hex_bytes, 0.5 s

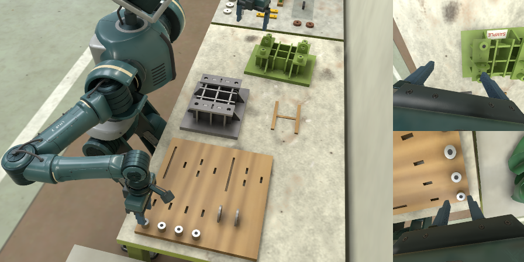R -143 959 625, 0 100 1, -25 1 -97, 41. L 227 856 1466, 0 100 1, 81 1 -58, 110. Base. Camera 1875, 0 71 70, 100 0 0

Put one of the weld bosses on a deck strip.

82A84B8F3800800800A17800800800800800800000800800800
